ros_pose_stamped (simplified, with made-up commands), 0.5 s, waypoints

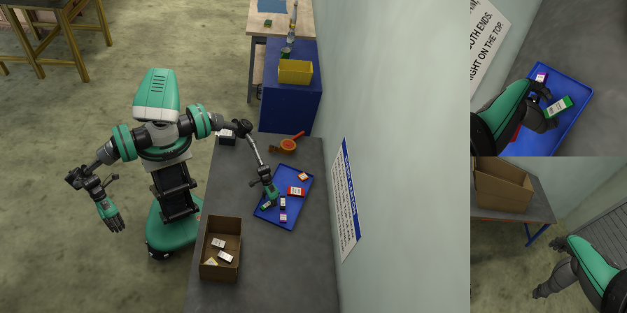R 379 -350 1079, 0 0 -100, 97 26 0, 96, tips 15 -10 123, 21 104 124, 4 104 126, -12 105 122, -28 103 103. L 466 444 841, -13 -3 -99, -96 -25 13, 42, tips 15 -18 124, 24 -75 125, 7 -75 125, -10 -40 66, -21 -39 60. Base. Camera 1302 -220 2457, -58 30 -76, 43 90 3
right_pose: {position: {x: 0.3794, y: -0.3498, z: 1.0790}, orientation: {x: -0.608, y: -0.794, z: 0.001, w: 0.001}}
right_gripper: {position: 0.0960}
right_thumb: {thumb_x: 0.0150, thumb_y: -0.0103, thumb_z: 0.1233}
right_index: {index_x: 0.0212, index_y: 0.1038, index_z: 0.1244}
right_middle: {middle_x: 0.0039, middle_y: 0.1045, middle_z: 0.1256}
right_ring: {ring_x: -0.0123, ring_y: 0.1049, ring_z: 0.1221}
right_little: {little_x: -0.0281, little_y: 0.1033, little_z: 0.1029}
left_pose: {position: {x: 0.4661, y: 0.4443, z: 0.8414}, orientation: {x: 0.791, y: -0.608, z: -0.042, w: 0.052}}
left_gripper: {position: 0.0420}
left_thumb: {thumb_x: 0.0150, thumb_y: -0.0183, thumb_z: 0.1245}
left_index: {index_x: 0.0237, index_y: -0.0753, index_z: 0.1255}
left_middle: {middle_x: 0.0065, middle_y: -0.0753, middle_z: 0.1254}
left_ring: {ring_x: -0.0096, ring_y: -0.0399, ring_z: 0.0663}
left_little: {little_x: -0.0215, little_y: -0.0390, little_z: 0.0597}
base: {forward: 0.0000, left: 0.0000, turn_left: 0.000}

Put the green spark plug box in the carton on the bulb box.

right_pose: {position: {x: 0.3791, y: -0.3500, z: 1.0784}, orientation: {x: -0.607, y: -0.794, z: 0.000, w: 0.001}}
right_gripper: {position: 0.0951}
right_thumb: {thumb_x: 0.0149, thumb_y: -0.0104, thumb_z: 0.1233}
right_index: {index_x: 0.0213, index_y: 0.1044, index_z: 0.1245}
right_middle: {middle_x: 0.0039, middle_y: 0.1045, middle_z: 0.1247}
right_ring: {ring_x: -0.0123, ring_y: 0.1050, ring_z: 0.1220}
right_little: {little_x: -0.0281, little_y: 0.1034, little_z: 0.1029}
left_pose: {position: {x: 0.4616, y: 0.4442, z: 0.8054}, orientation: {x: 0.791, y: -0.608, z: -0.042, w: 0.052}}
left_gripper: {position: 0.0413}
left_thumb: {thumb_x: 0.0149, thumb_y: -0.0177, thumb_z: 0.1245}
left_index: {index_x: 0.0239, index_y: -0.0750, index_z: 0.1256}
left_middle: {middle_x: 0.0066, middle_y: -0.0752, middle_z: 0.1250}
left_ring: {ring_x: -0.0097, ring_y: -0.0399, ring_z: 0.0657}
left_little: {little_x: -0.0209, little_y: -0.0388, little_z: 0.0596}
base: {forward: 0.0001, left: 0.0000, turn_left: 0.000}
